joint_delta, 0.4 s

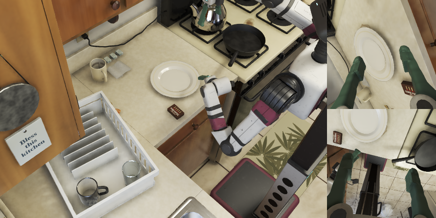R joints 110 3 12 -156 115 -155, 526 32 368, 0 0 -100, 0 -100 0, 100. L joints 6 22 129 -144 89 -86, 413 144 105, 58 -33 -74, -73 19 -66, 68. Torso joints 855. Camera -163 1059 1295, 41 -46 -79, -71 -70 4

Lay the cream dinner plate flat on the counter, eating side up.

R500500501500501501500 L526517519513535533500
